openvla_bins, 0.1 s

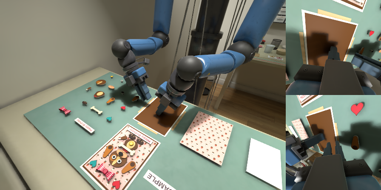R 13 8 616, 45 87 21, -66 17 73, 16. L 70 66 584, -32 66 68, -75 -61 24, 0. Base. Camera 423, 1 -81 -59

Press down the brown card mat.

128 128 128 128 128 128 43 128 127 127 128 128 128 0 128 128 128
